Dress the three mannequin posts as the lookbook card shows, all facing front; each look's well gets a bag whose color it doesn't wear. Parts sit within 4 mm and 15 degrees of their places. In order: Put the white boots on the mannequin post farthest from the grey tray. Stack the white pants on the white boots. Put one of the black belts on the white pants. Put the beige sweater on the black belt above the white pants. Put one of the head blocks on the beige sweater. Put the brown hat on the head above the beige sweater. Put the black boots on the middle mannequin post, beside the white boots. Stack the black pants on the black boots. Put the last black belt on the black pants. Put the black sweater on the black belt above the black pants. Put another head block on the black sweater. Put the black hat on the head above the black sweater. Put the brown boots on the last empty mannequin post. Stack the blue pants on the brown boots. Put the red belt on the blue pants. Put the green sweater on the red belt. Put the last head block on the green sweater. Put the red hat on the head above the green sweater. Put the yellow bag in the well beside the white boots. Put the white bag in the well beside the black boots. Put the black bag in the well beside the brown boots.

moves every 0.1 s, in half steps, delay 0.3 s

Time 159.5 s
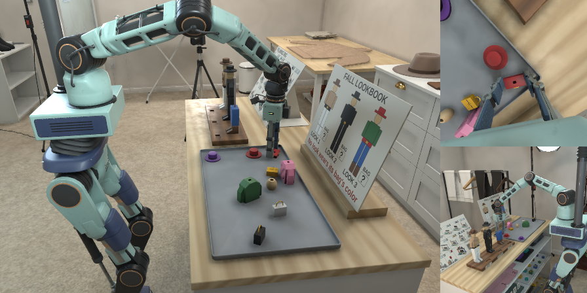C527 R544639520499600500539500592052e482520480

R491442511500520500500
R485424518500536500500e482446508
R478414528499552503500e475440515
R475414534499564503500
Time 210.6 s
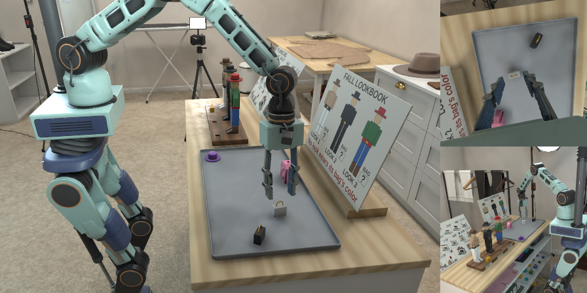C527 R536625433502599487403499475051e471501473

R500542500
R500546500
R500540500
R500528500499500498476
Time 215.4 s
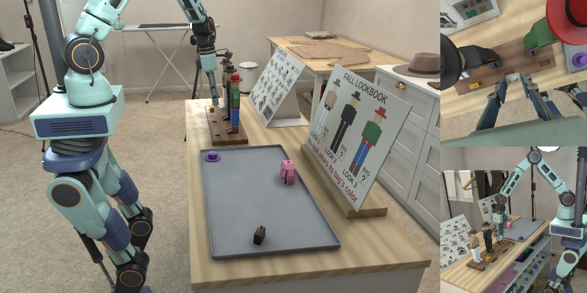C527 R492613580513599500506499400035e447479532

R499520503
hold
hold
hold
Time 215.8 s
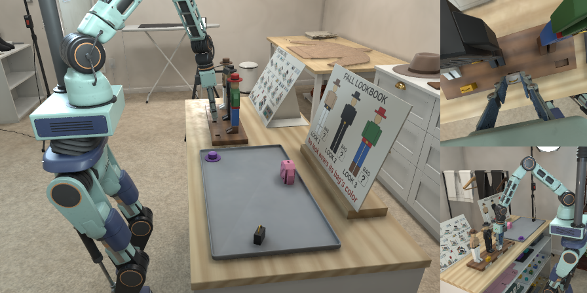C527 R490628584514599501510500401035e451487541

hold
R502506499
R502512499500498500500
R500514500
R500510500
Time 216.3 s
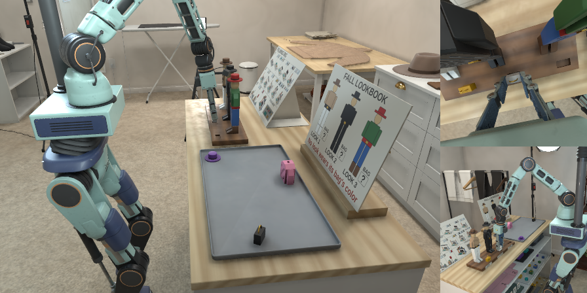C527 R490629584514599501510500400035e452488541

R500508500
R500508500
hold
hold
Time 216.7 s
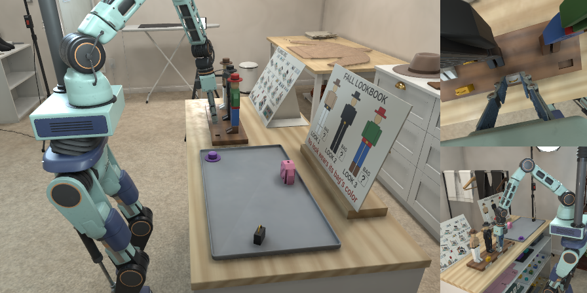C527 R490631584514599501511500401035e452489542

hold
R500502500
R500504500500500500513
R500504500
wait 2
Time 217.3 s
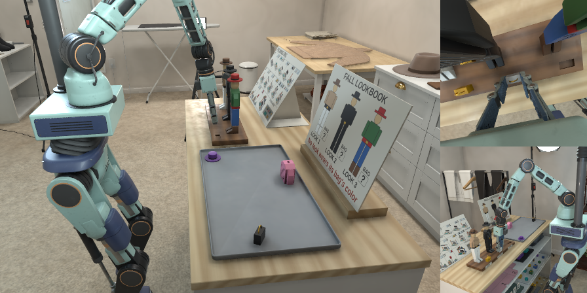C527 R490633584514599501511500401035e453490543

hold
hold
R501484497
R502466493500502500500
R503446478500502500503
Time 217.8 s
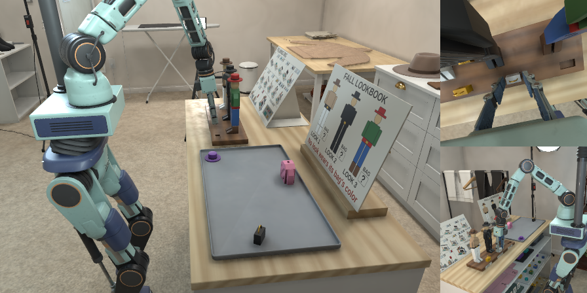C527 R490633584514599501511500401048e453490543

R506432460500504500503
R512424435500506500503e480446427
R514428411498508501500
R519442394498510501500
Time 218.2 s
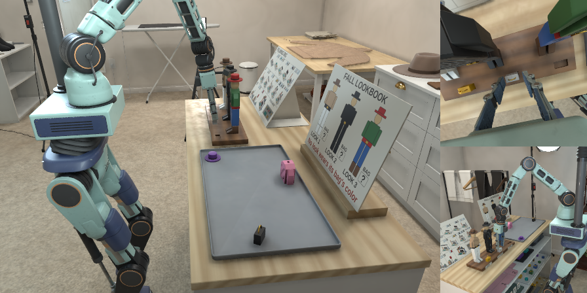C527 R491624581514599501510500400050e449482536

R519458388501510502500
R519482382501510502500
R521498379498512501500
R521508379498512501500
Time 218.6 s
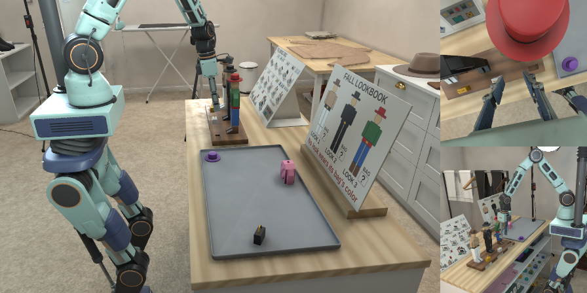C527 R494610561514599500503500400051e444472519

R522510377498512501500
R523510372500512500500
R521508375500512500500
R522508377498512501500
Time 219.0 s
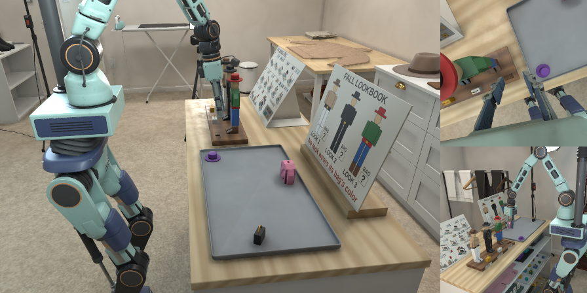C527 R498610535514599499495500400051e443470507

R521508375498512501500e509506438
R522508377498510501500e508510436
R520510377499510498500e507512439
R519510375499512498500e505514439
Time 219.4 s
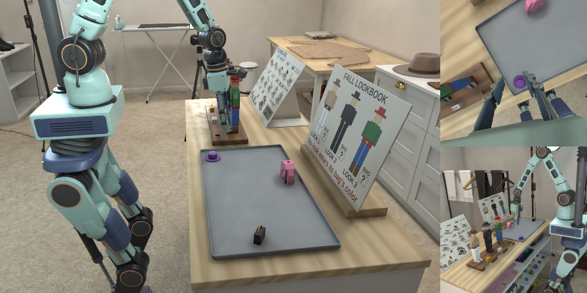C527 R502611511513599499487500401051e444470497

R521508375498512501500e507518439
R522508377498512501500
R522510377497512499500
R521508379499510498500
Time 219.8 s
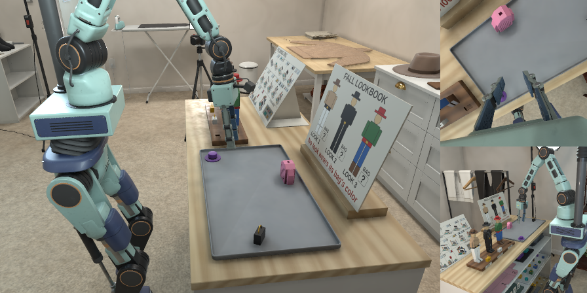C527 R507613484513599498479501402051e446472483

R521508379500510500500
R519510375498512501500
R520510377497512499500
R523510379497512499500
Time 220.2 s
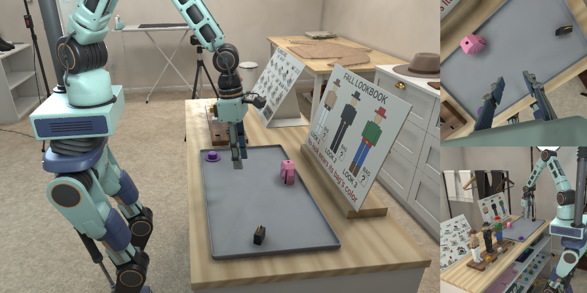C527 R512615454513599497470501405051e447480465

R520514377500512500500
R518520391500510500500
R515526406497508499500
R511526439497506499500e508540466
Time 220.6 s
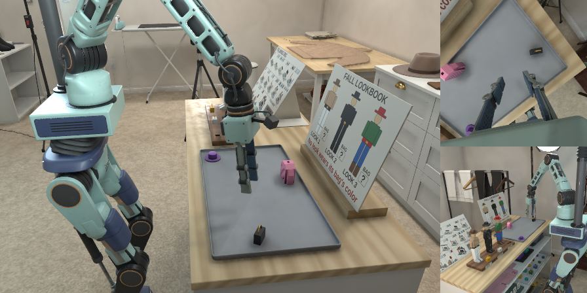C527 R517618427512599495462500408051e449489453

R507524464
R503514484
hold
hold
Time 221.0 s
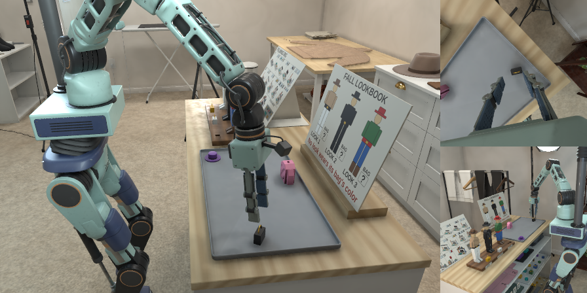C527 R519623411511599495457500410051e451497446

hold
R500514500
R502528499
R503542501
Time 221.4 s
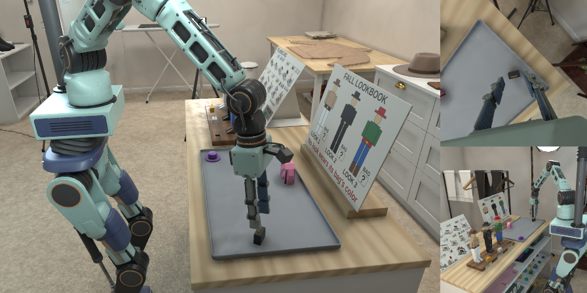C527 R519624409512599494457500410051e451499444

R501546502
R498540501
R499526498499502498476
R500514500
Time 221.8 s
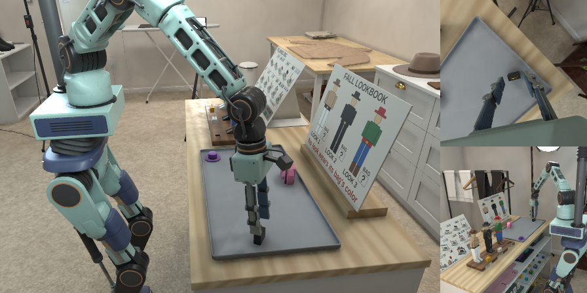C527 R520630409512599494457500410051e453502443

R500504500500500500500
R500500500
hold
hold
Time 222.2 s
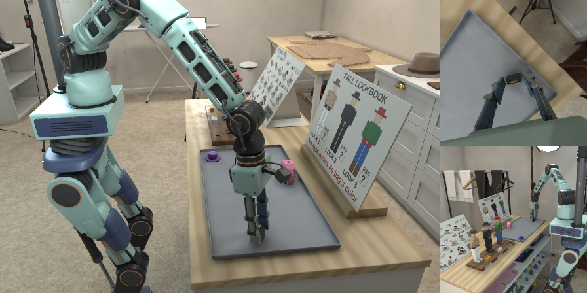C527 R520636409512599494456500410037e455506442

R500496500
R500484500
R500468500
R499450503
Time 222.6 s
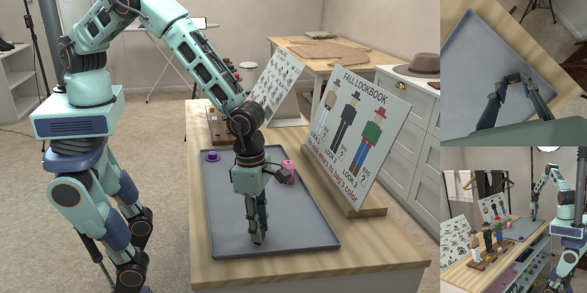C527 R520636409512599494456500410035e455506443

R497444511
R494458532500496500500
R489480556501492502500
R486492585501490502500
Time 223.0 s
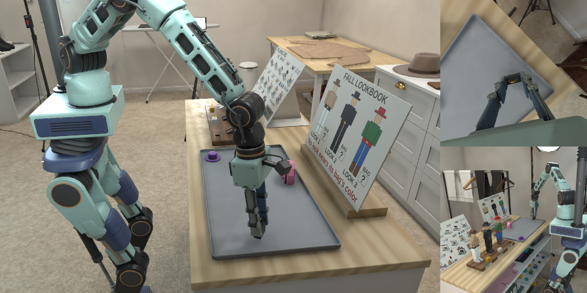C527 R520628409512599494456500410035e452499445

R483496607500488500500
R477498620500486500500
R476498624501486502500
R476498624503486501500
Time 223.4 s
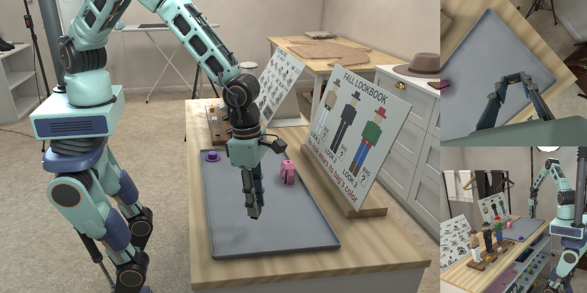C527 R518624420512599495461500408035e451493450

R476498624503486501500e499470555
R476498624501486502500e501474559
R478498623501486502500e504476562
R478498623502486499500
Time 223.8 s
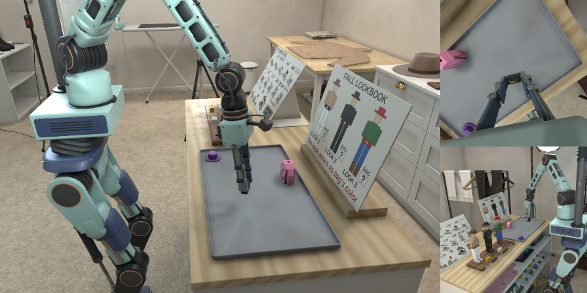C527 R512623450513599496472500404035e451482467

R476498624502486499500
R476500624501486502500
R477498626501486502500
R479498625500486500500
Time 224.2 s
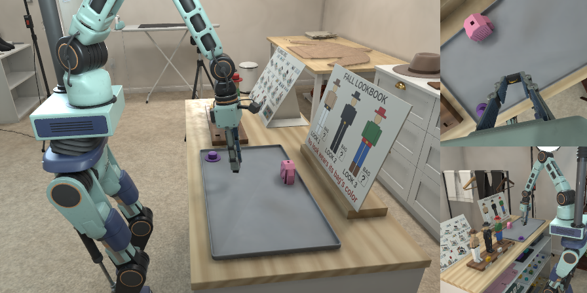C527 R507623477514599497482500402035e452477482

R477498621502486499500
R476500624503486501500
R477500621501486502500
R477500621500486500500
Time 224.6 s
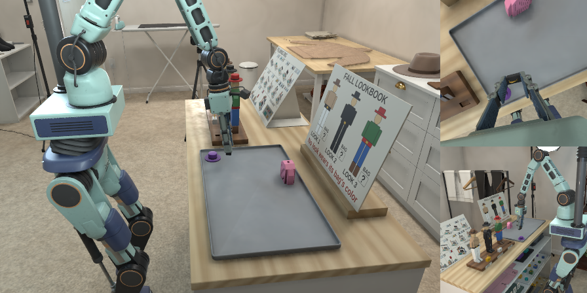C527 R502622505514599498493499400035e452475499

R475506622502486499500
R478514611502486499500
R482522590501488502500
R489526561
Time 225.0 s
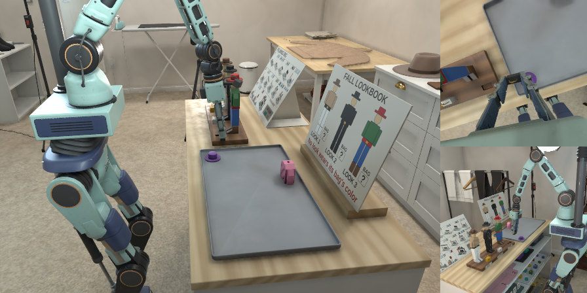C527 R498622528513599499502499400035e451475511

R493528536502496499500
R498516513
R499506503
R500500500
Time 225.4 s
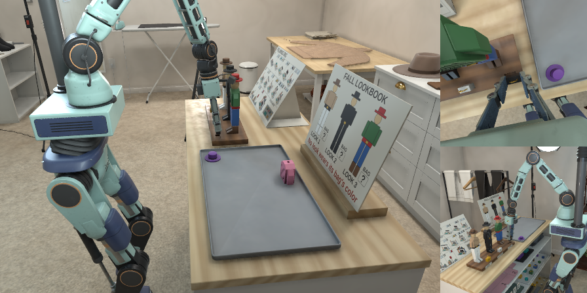C527 R494627548513599500510499400035e452480526

hold
hold
R500506500
R500512500
R500514500
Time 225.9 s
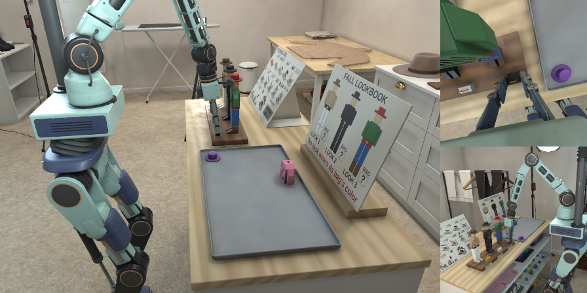C527 R493629549513599501511500401035e452480527

R500510500
R502508499
R502508499
hold
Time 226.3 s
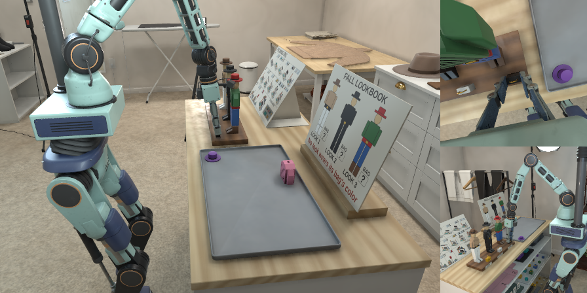C527 R493631549513599501511500401035e453481528

hold
hold
R500502500
R500504500501500502513
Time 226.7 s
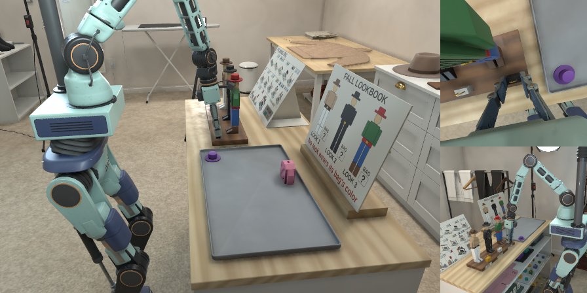C527 R494632549513599501511500401035e454482528

hold
hold
R498500501
hold
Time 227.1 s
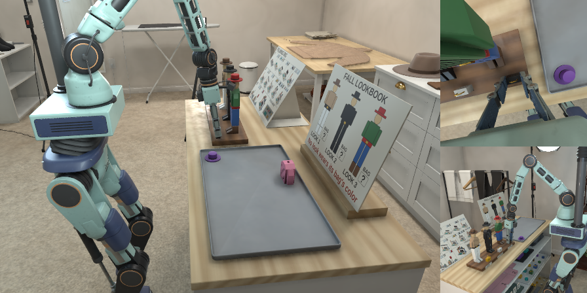C527 R494633549513599502511500401043e455483528

R500500500
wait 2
R500488500
R500474500
R496454499e476470472
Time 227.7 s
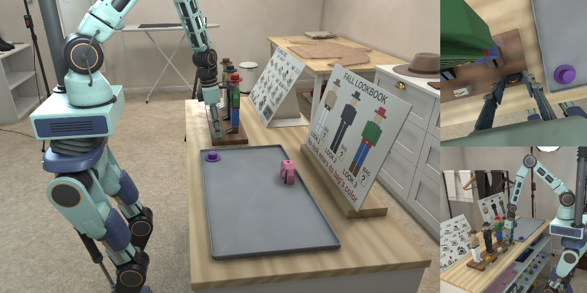C527 R494633549513599502511500401048e455483528

R489438499e465460463
R473432496e451454466
R452436495500502500540e437450470
R430442494500500500540
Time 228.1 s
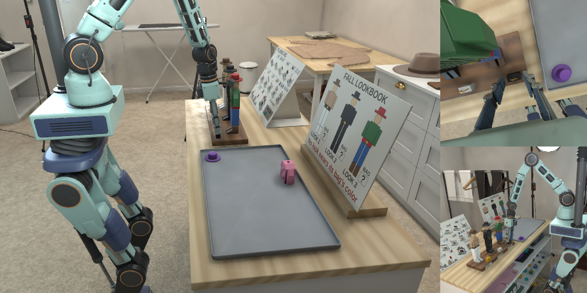C527 R493625549513599502511500401048e449477523

R417446492500500500540
R422456493500500500540
R434464492501500502538
R454474496499500503500
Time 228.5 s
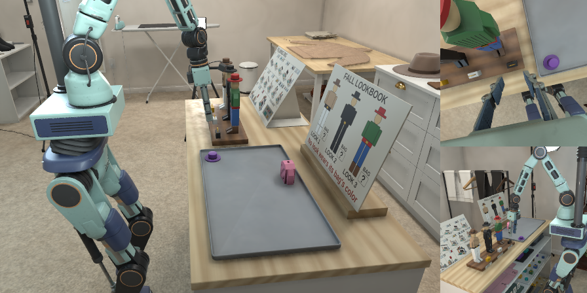C527 R484613548513599502510500401059e438469518

R472484497
R485494499
hold
hold
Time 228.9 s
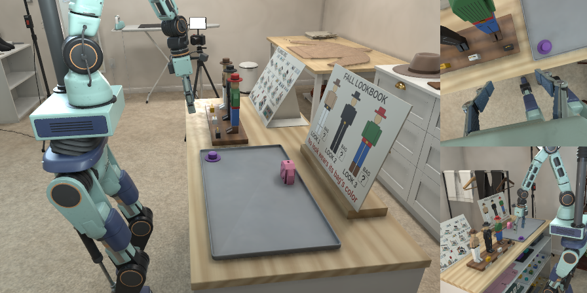C527 R469604547514599502510500401110e422461513

hold
hold
hold
hold
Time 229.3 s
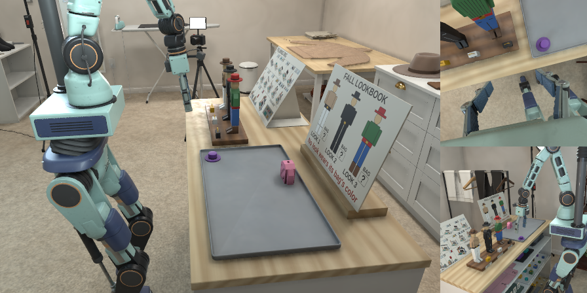C527 R468604546513599501510500401110e422461513

hold
hold
hold
hold
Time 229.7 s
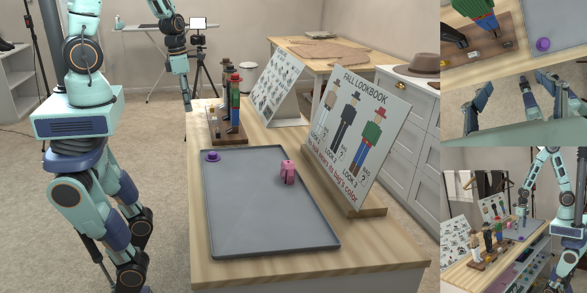C527 R468604546513599501510500401110e422461513

hold
hold
hold
hold
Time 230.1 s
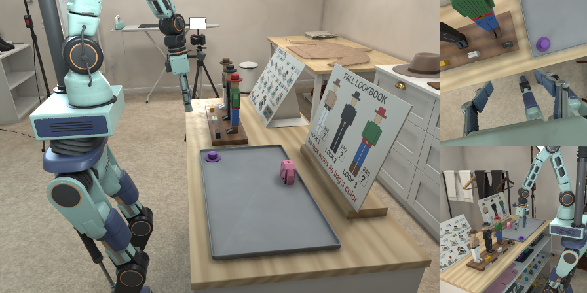C527 R468604546513599501510500401110e422461513

done
